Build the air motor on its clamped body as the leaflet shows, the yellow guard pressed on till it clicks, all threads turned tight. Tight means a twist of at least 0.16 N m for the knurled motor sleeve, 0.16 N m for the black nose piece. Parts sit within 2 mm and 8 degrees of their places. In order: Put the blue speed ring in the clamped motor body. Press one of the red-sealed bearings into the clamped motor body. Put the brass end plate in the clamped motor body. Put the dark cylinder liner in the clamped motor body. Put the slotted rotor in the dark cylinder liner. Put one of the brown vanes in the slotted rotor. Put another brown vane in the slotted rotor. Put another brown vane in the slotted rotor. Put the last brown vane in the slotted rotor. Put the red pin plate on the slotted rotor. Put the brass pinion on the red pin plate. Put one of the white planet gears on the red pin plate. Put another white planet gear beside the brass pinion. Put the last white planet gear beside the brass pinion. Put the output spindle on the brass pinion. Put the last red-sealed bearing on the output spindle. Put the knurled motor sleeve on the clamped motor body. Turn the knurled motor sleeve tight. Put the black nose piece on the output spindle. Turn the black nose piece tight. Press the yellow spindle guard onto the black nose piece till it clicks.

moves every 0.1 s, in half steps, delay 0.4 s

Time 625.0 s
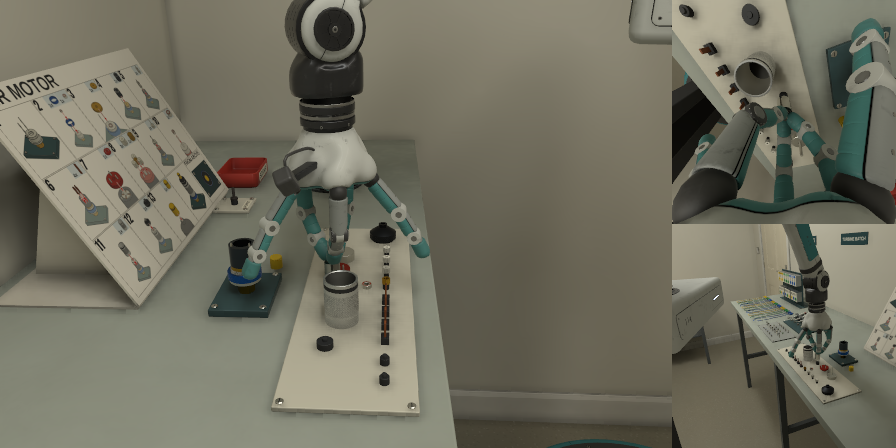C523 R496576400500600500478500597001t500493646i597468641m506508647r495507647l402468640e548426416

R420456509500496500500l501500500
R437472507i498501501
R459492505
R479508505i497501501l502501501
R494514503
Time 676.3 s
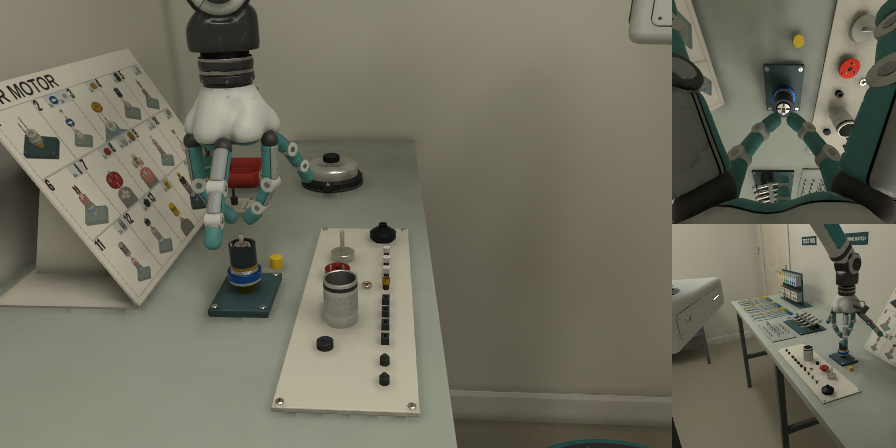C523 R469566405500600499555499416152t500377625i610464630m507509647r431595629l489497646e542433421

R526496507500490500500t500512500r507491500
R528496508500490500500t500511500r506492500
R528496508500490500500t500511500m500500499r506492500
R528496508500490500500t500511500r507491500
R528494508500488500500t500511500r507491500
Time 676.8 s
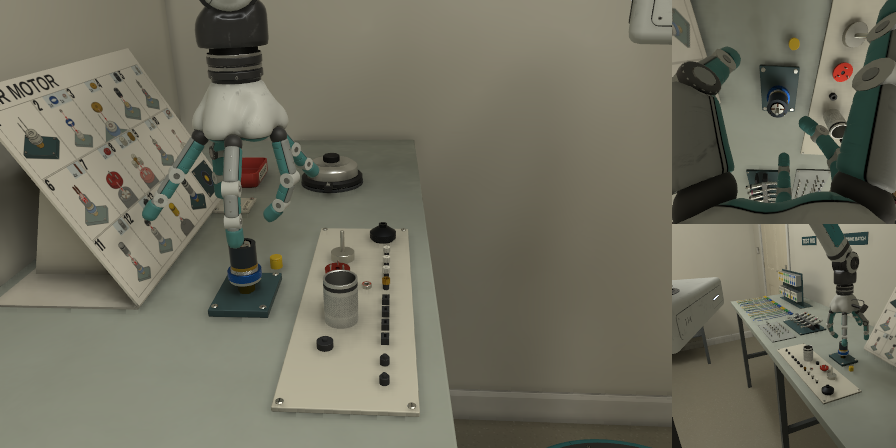C523 R472565405500600500559500419108t500422647i612463630m516523647r453564647l391465633e544431421

R530496507500488500500t500511500r507491500
R530498507500490500500t500511500r507491500
R528500508500490500500t500511500r507490500
R528502508500490500500t500511500r507490500
R528504508500490500500t500512500r507490500
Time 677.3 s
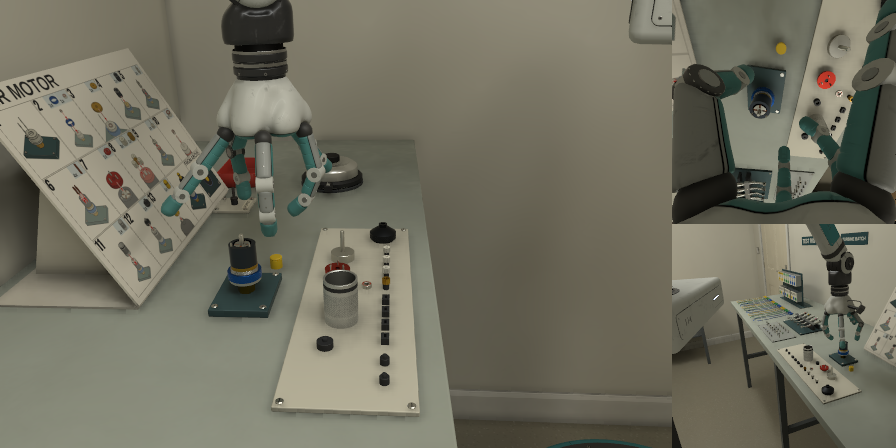C523 R478564407500600500566500425086t500439647i612463630m516523646r463551647l388464630e546426422

R528504508500490500500t500512500r507490500
R528508508500490500500t500512500r507490500
R529512509498488499500t500511500r507490500
R528516508500488500500t500505500r504494500
R528520508500490500500t500504500r503495500
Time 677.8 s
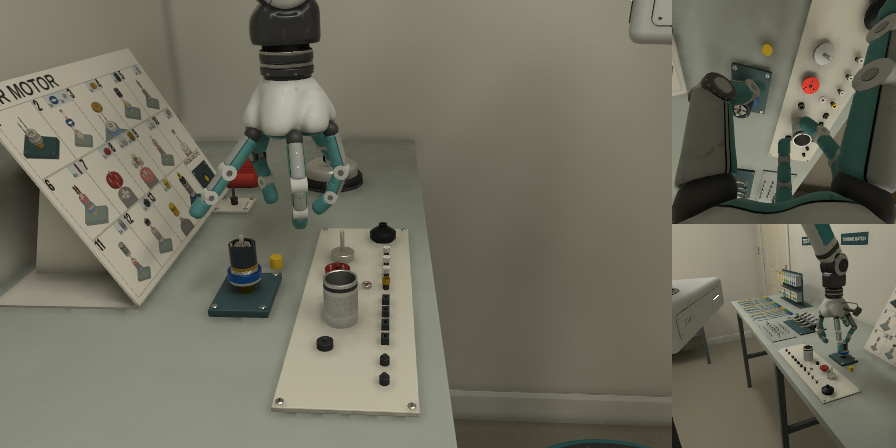C523 R486565409500600500573500432063t500456647i612463630m516523646r473537647l388464630e548423423

R528524506500490500500t500503499m499499500r501498499
R526528507500490500500t500508497i499500501m497495498r504495497l501500501
R521530507500492500500t500501499i501500499m500499500r501499499l499500499
R518534505500494500500t500499501m501501501r501499501
R510536503
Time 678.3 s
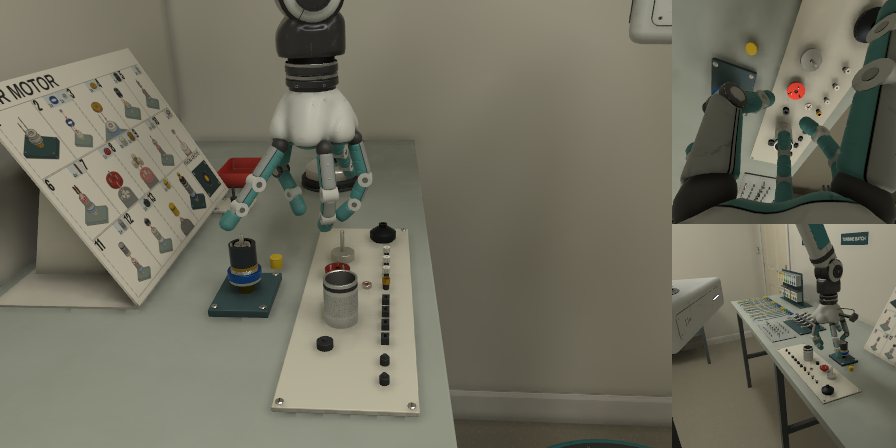C523 R492569411500600500580500440044t500470647i612463630m516523646r481526647l388464630e549422423

R506536501i502499498l498499498
R504522502
hold
Ri501500499l499500499
hold
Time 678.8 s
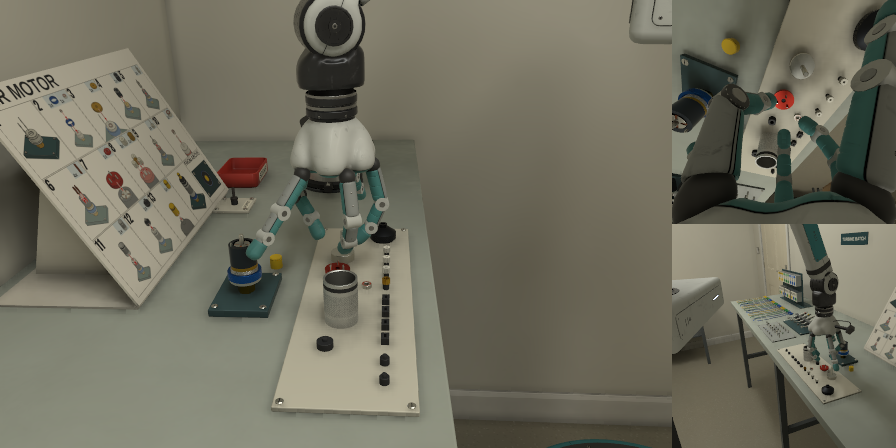C523 R497578412500600500584500445040t500472646i611464631m516522647r483523647l389464631e546427422

R502500501
R501516498
R501530498
R501532498
R500524500
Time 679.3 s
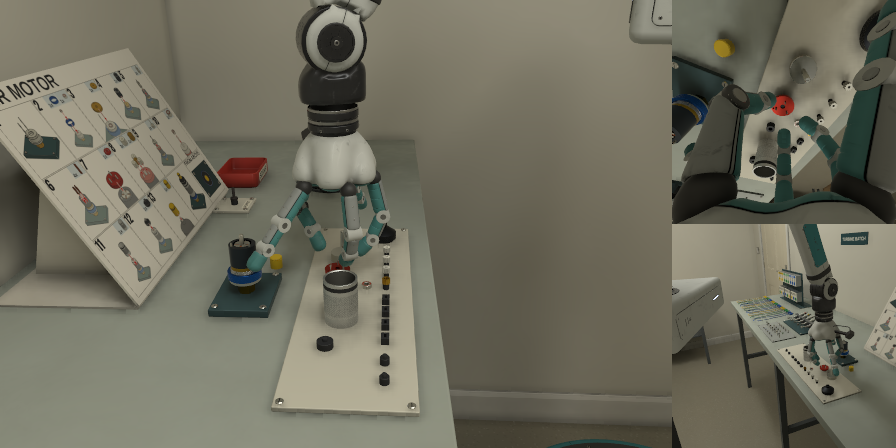C523 R497581412500600500584500445040t500472647i613463629m516523647r483523647l387463629e545429422

R504512502
R504502502
hold
hold
Rt500504500m498497500r502497500
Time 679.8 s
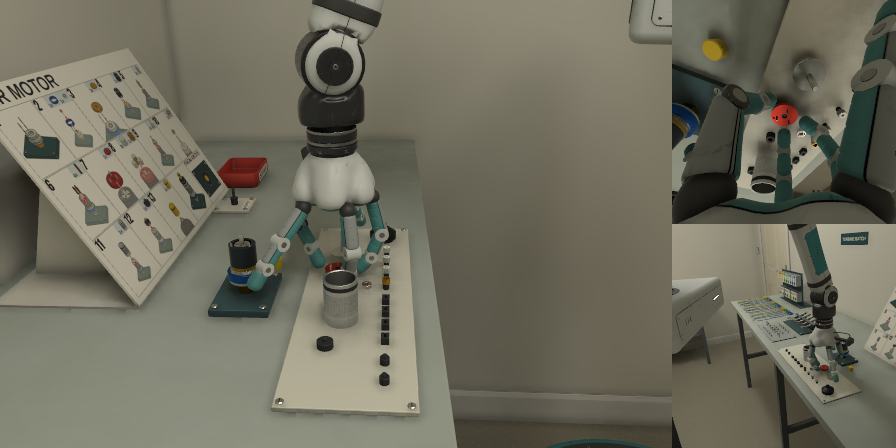C523 R497588412500600500584500445040t500472647i611464631m516523647r483523647l387463629e542434421

Rt500505500m497496500r503495500
Rt500505500m497495500r503495500
Rt500505500m497495500r504495500
Rt500503499i501500499m498497499r502497499l501500501
Rt500506497i499500501m496496497r503496497l504501504
Rt500509495i495501504m495494495r505494495l506502505
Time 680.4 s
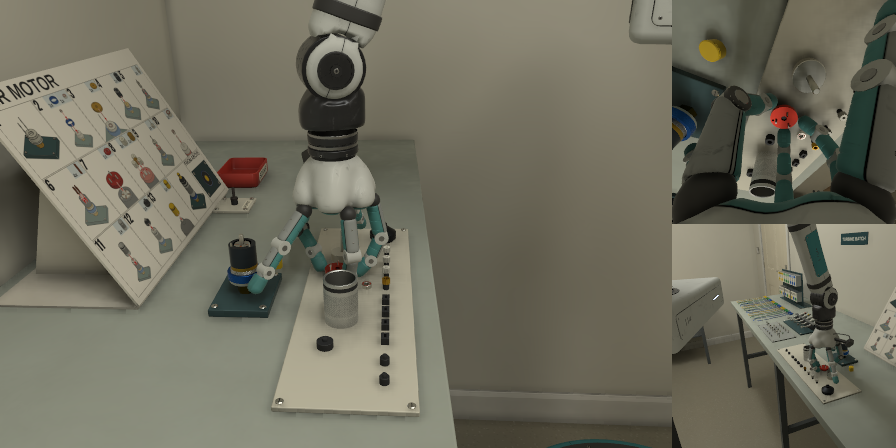C523 R497588412500600500584500445035t500475647i611464631m515521647r485521647l387463629e542434421

Ri493502506l507502506
R502494501t500509496i493502506m495493497r505494497l506502505
R502484501i494502505l506502505
R498470499l506502505
R492458498i497501502l506502504
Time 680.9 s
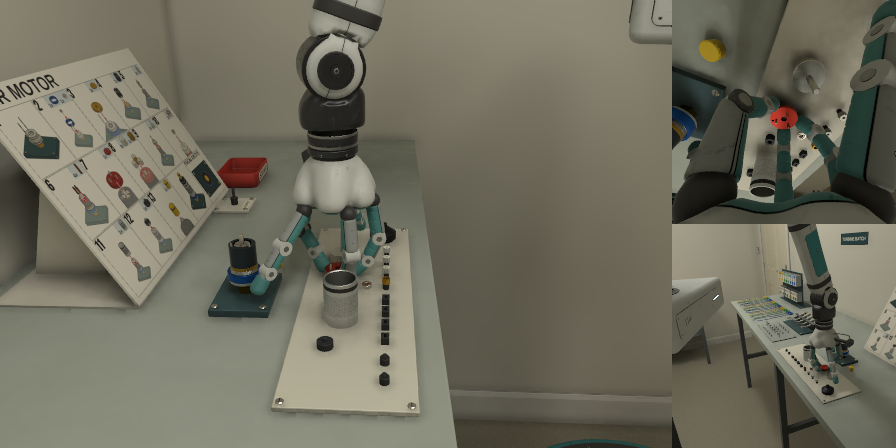C523 R497588412500600500584500445028t500478646i608465634m513518646r487518646l391465633e542434421

R472446489
R442440480
R419438473m495493496l504501502
R410442470l505502503
R418452472
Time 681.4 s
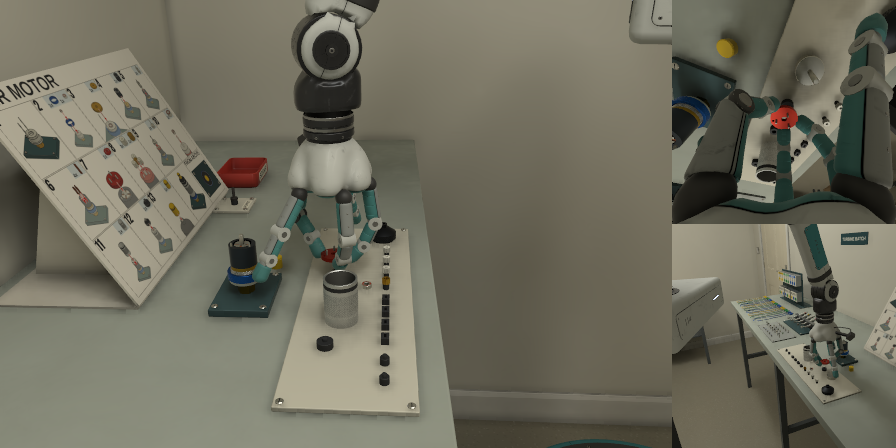C523 R495582411500600500584500445028t500478646i600467640m513518647r487518647l400468640e543431422

R435468477l505501502
R457486486
R479500493i503499498l503501501
R492504498l503501501
hold
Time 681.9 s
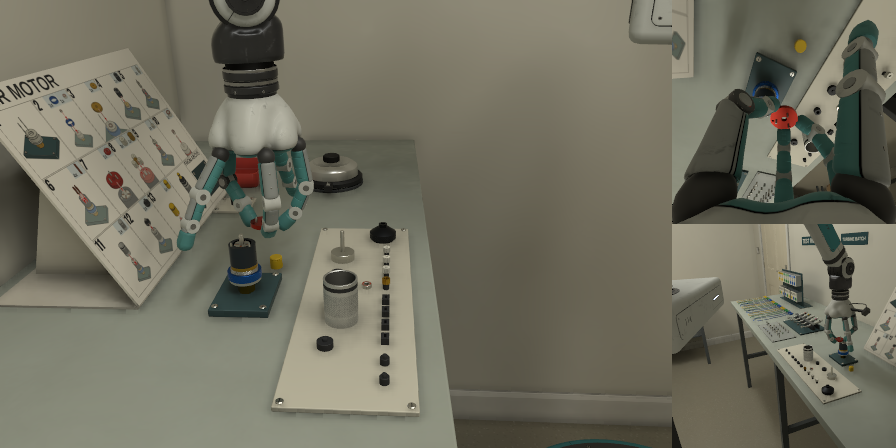C523 R474568404500600500584500445028t500478646i597468642m513518647r487518647l406470643e544431420

hold
hold
R502504501500496500500
R502508501502496501500
R502508501
R503506499
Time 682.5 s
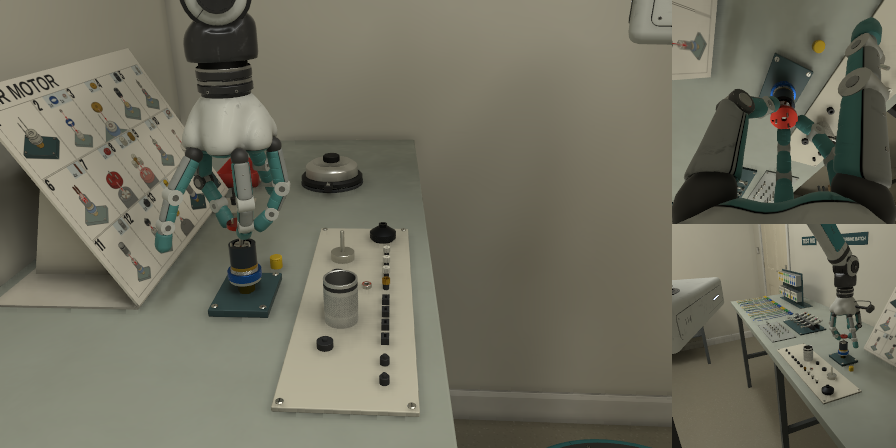C523 R469568402500600500584500445028t500478646i599468641m513518647r487518647l411471645e542435420

R504504502500498500500
R504500502
R502496501500500500500
hold
hold
